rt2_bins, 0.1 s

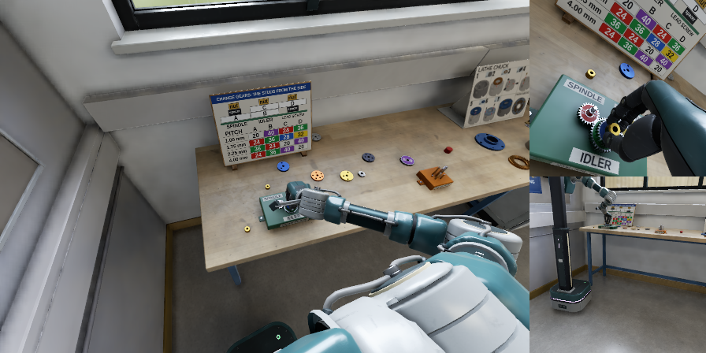R 458 -294 933, 9 -1 -100, 95 -30 9, 9, tips 19 31 124, 23 56 126, 3 55 126, -10 43 56, -22 41 51. Base. Head -25 51. Camera 124 -35 1601, 57 -26 -78, -42 -91 0

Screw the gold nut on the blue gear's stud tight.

0 128 128 128 128 128 85 255 127 128 128 128 128 128 128 128 128 128 128 128 128 128 128 128 128 128 128 128
